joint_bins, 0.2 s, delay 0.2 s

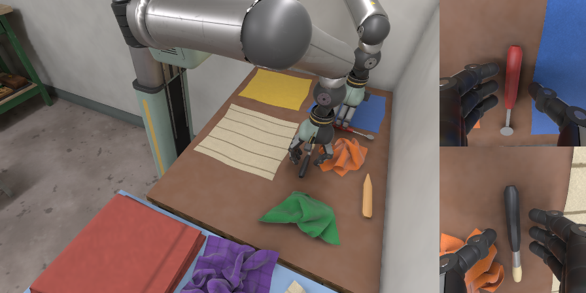R joints 101 21 -121 103 -63 5 -10, 493 -101 840, -1 -2 -100, -100 -1 1, 39, tips 0 -29 145, 23 27 146, 0 27 146, -23 27 146. L joints 96 25 -115 90 -68 6 57, 555 142 840, 0 1 -100, 14 99 1, 35, tips 0 27 145, 23 -25 146, 0 -25 146, -23 -25 146. Torso joints 716. Base. Camera 510 -705 1429, -34 63 -70, 89 45 -2

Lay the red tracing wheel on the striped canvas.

128 128 128 128 128 128 128 79 128 128 128 128 128 128 128 128 128 128 128 128 128 128 128 128 128 128 128 70 128 128 128 128 128 128 128 128 128 128 128 128 128 128 128 128
